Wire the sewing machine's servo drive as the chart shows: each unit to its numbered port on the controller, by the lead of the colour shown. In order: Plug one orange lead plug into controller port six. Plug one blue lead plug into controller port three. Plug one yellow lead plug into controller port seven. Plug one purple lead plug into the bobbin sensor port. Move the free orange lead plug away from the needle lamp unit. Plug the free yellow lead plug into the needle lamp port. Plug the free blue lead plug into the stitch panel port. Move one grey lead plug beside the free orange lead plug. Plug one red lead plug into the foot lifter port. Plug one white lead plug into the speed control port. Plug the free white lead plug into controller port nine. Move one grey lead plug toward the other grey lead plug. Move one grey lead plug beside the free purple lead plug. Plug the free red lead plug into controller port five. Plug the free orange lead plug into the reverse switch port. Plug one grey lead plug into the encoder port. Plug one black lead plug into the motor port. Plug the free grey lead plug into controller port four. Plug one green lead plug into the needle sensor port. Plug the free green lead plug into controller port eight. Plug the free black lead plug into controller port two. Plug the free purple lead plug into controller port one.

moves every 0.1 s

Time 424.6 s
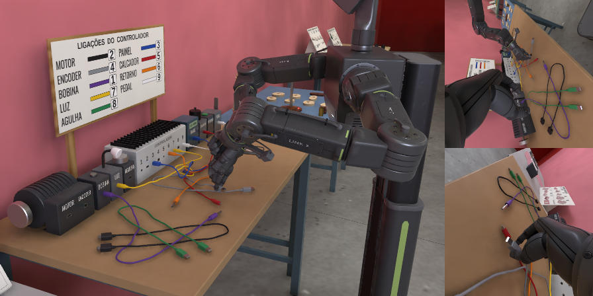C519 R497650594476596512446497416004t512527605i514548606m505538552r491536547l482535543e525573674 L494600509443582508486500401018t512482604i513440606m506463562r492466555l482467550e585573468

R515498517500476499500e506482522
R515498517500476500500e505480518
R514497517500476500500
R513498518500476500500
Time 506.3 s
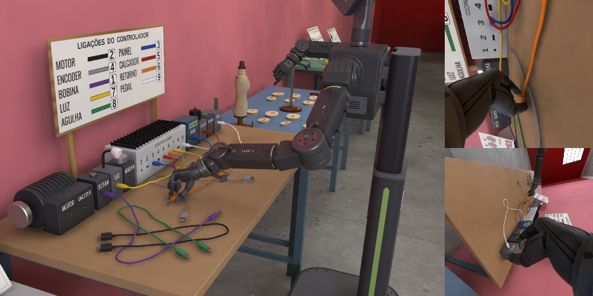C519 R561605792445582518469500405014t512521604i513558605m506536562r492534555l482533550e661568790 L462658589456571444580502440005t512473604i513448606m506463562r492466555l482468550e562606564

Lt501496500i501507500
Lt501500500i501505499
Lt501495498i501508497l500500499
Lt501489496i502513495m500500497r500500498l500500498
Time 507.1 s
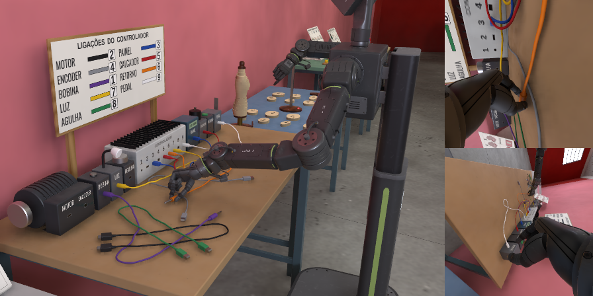C519 R561605792445582518469500405014t512521604i513558605m506536562r492534555l482533550e661568790 L462657589456571444580502440002t512471604i514450606m506463558r492466552l483467547e562606564

Li502516494m500500497r500500498l500500498
hold
L501499499m500500497r499500498l500500498
L501495499
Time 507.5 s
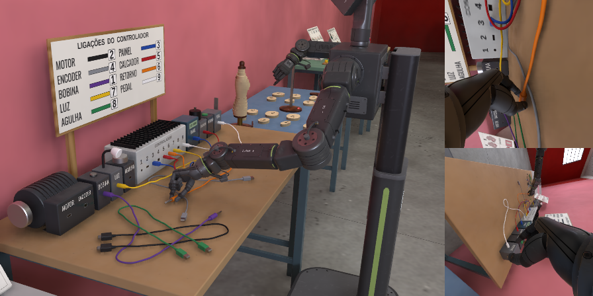C519 R561605792445582518469500405014t512521604i513558605m506536562r492534555l482533550e661568790 L462657589457571444580502440002t512472604i513451606m506463555r492466550l482467545e562606564

L501486500500502500500t501490497i502511496m500500498r500500498l500499498
L503475503500503500500t501494498i501507498m500499498r500499498
L505467505500505500500m500500499r500499499l500499499
L507466506500505500500t501493498m500500501r500499500
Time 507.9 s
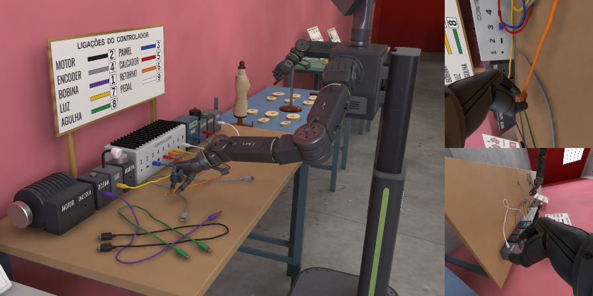C519 R561605792445582518469500405014t512521604i513558605m506536562r492534555l482533550e662568790 L463650590454571446578502437003t512472604i513450606m506462553r492465548l482466544e562601561

L506472505500505500500t501492498r500499500
L504484503t501491497i502510496
Lt501492498i502508497m500500499l500499500
Lt501493498i501507498m500500499
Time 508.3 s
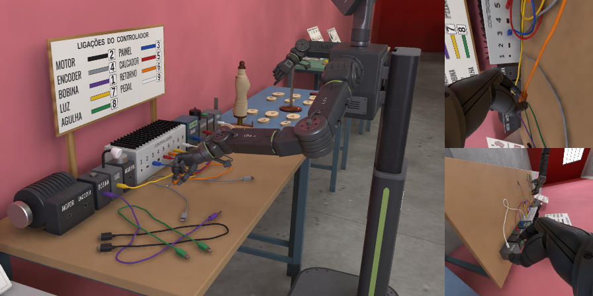C519 R561605792445582518469500405014t512521604i513558605m506536562r492534555l482533550e661568790 L464644591453571448575502434003t513472604i514450605m506463554r492465548l482465544e562595558

hold
Lm500500501l500500501
hold
hold
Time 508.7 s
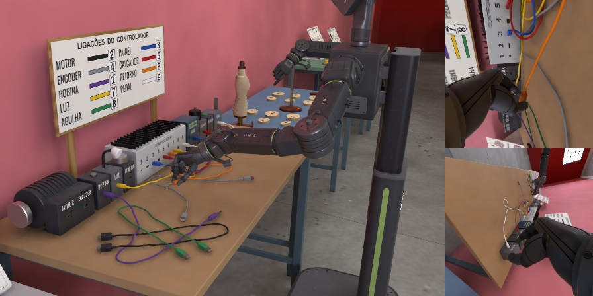C519 R561605792445582518469500405014t512521604i513558605m506536562r492534555l482533550e661568790 L464644591453571448575502434003t513472604i513450606m506463554r492465548l482465544e562595558

L507496507500503500500t501491498i502509497
L515492517500507500500t501490497i502510496m499500499l500500499
L526486530500513500500t501489497i502511496r500499499
L534482541500518500500t501488496i501512496
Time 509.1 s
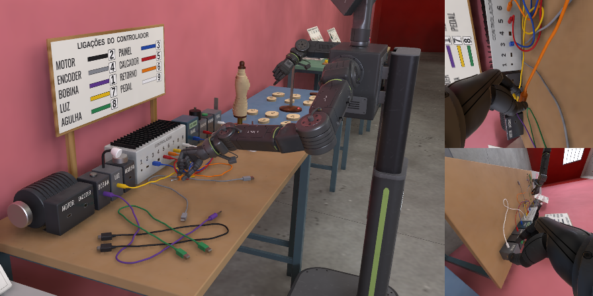C519 R561605792445582518469500405014t512521604i513558605m506536562r492534555l482533550e661568790 L469642597448571452569502428003t513472604i514451605m505463554r492464548l481465544e563592556

L540480548500521500500t501486495i502514495
L542479552501523500500t501484494i502516494m500499499
L542479553501523500500t502482493i503518492
L542480553501523500500t503480492i504521491
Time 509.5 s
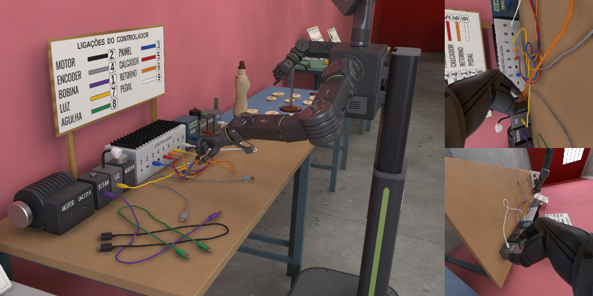C519 R561605792445582518469500405014t512521604i513558605m506536562r492534555l482533550e661568790 L480636612439571465552502414002t512471604i513450606m505462553r492464547l481465543e564584553

L540484555500523499500t503478491i505522490
L538489557500522499500i504522490
L536494559500521499500
L534497560501520500500
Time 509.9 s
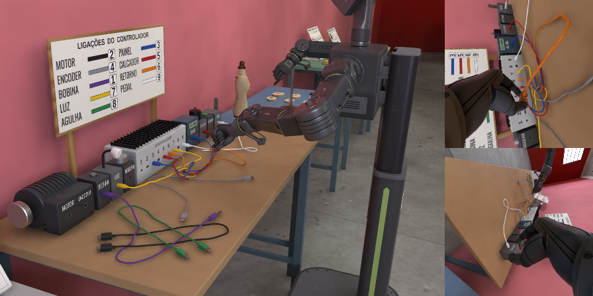C519 R561605792445582518469500405014t512521604i513558605m506536562r492534555l482533550e661568790 L493632634432571482527501404002t512471604i514451606m505462553r492464547l481465543e561582553

L533498562501520500500
L533498563501521500500
L533498564501521500500
L533498564501521500500
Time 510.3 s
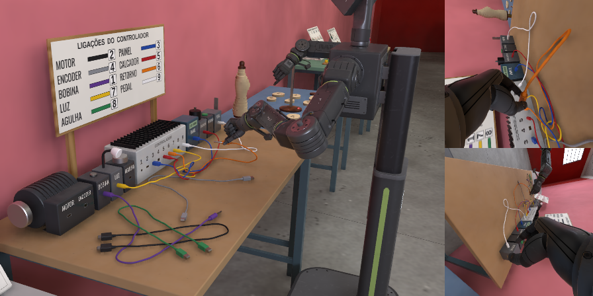C519 R561605792445582518469500405014t512521604i513558605m506536562r492534555l482533550e661568790 L502631652430571496508502400002t512471604i514451606m505462553r492464547l481465543e558597561

L533499564501521500500
L532499564500521500500
L527500564500519500500
L521501565500516500500
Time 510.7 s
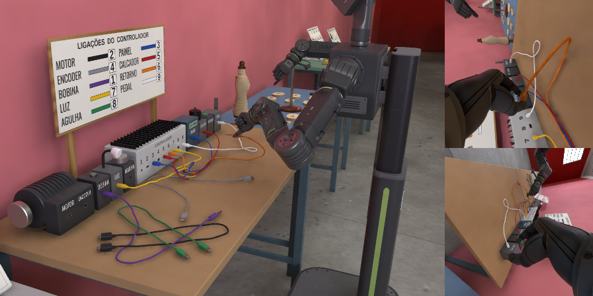C519 R561605792445582518469500405014t512521604i513558605m506536562r492534555l482533550e661568790 L513631676431571513484502401002t512471604i514451606m505462553r492464547l481465543e552610574

L513503568501513500500
L506504570501510500500
L502505571501508500500
L500505571501507500500t505478491
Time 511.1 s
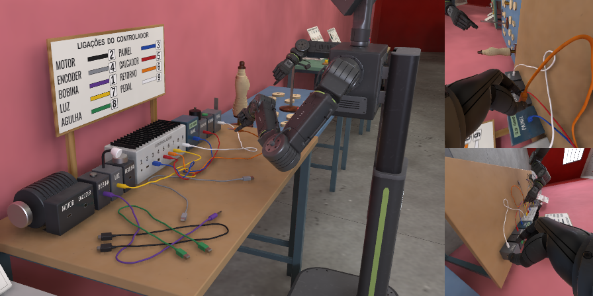C519 R561605793445582518469500405014t512521604i513558605m506536562r492534555l482533550e662568790 L514633700433571520473502404002t511471604i514451606m505462553r492464547l481465543e545621595

L499505570500507500500
L499505570500507500500
L498505570501507500500
L497506570501507501500
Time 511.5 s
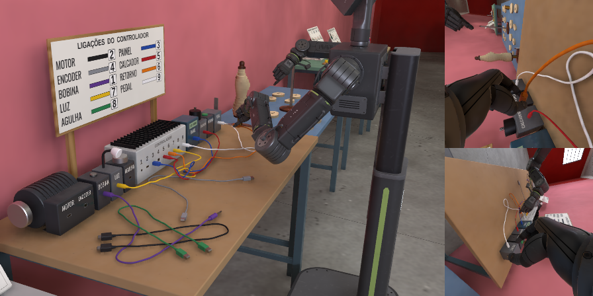C519 R561605793445582518469500405014t512521604i513558605m506536562r492534555l482533550e662568790 L513635723435571525466502406002t512471604i514451606m505462553r492464547l481465543e541623617

L493509565501506501500
L487513559
L480518552
L476520545
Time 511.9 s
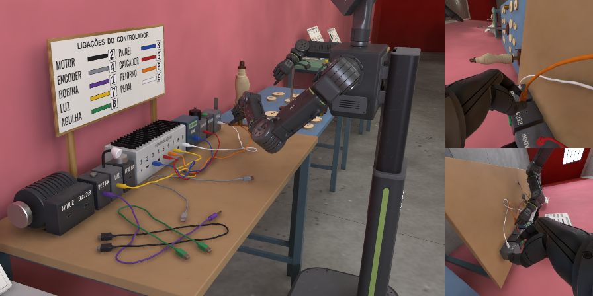C519 R561605793445582518469500405014t512521604i513558605m506536562r492534555l482533550e662568790 L510639741435571528462502407002t512471604i514451606m505462553r492464547l481465543e540620635

L478518534
L483514524
L490508514
L495504508t506478491
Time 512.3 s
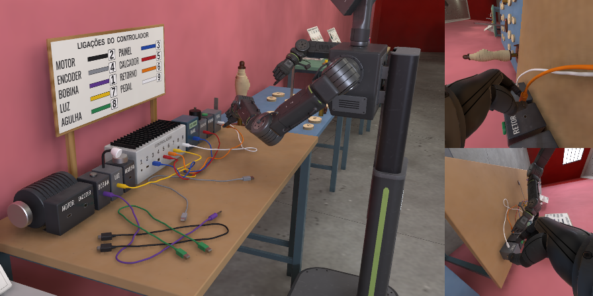C519 R561605793445582518469500405014t512521604i513558605m506536562r492534555l482533550e662568790 L503645751435571528462502407002t512471604i514451606m505462553r492464547l481465543e540617645

L498502503
Lt505484494i502515494l500500499
Lt503490497i500510497
L500499499
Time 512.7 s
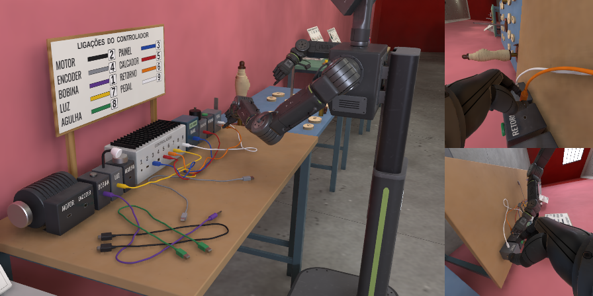C519 R561605793445582518469500405014t512521604i513558605m506536562r492534555l482533550e662568790 L502646752435571528462502408003t515471604i514450606m505462553r492464547l481465543e540617646

Lt501490497
hold
hold
hold
hold
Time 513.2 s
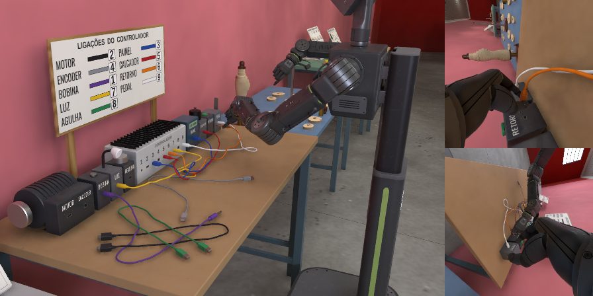C519 R561605793445582518469500405014t512521604i513558605m506536562r492534555l482533550e662568790 L502645752435571528462502408003t515472604i513450606m505462553r492464547l481465542e540616647

hold
L496502498499503499500
L490504498499506498500t500489496
L486506497498508497500
L485505497499508497500t499490497i502511496
